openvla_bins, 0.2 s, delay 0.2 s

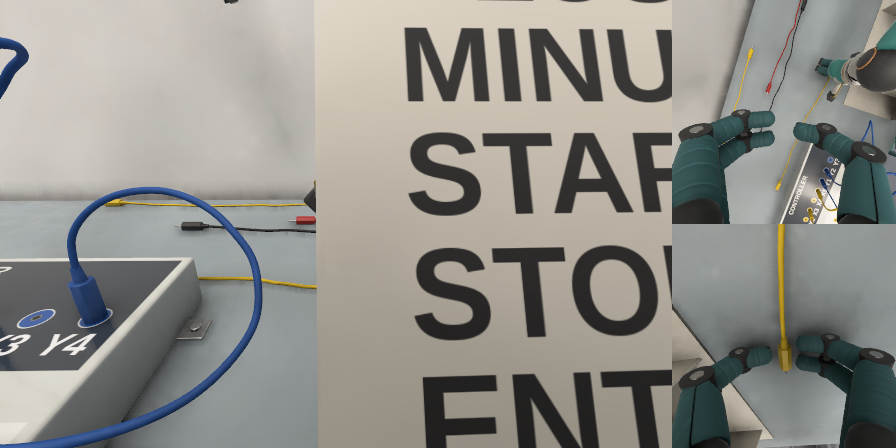R 76 73 299, 21 90 37, 7 -40 92, 22, tips 0 -20 129, 12 19 130, -12 19 130. L -96 -242 300, 30 84 45, 30 36 -88, 18, tips 0 18 129, 12 -17 131, -12 -17 131. Base. Head 0 23. Camera 986, 0 -92 -39

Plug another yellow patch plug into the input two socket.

126 127 127 128 128 128 25 128 128 128 128 127 128 128 127 127 129 136 128 126 128 129 48 128 128 128 128 128 128 128 128 128 128 128 128 128 128
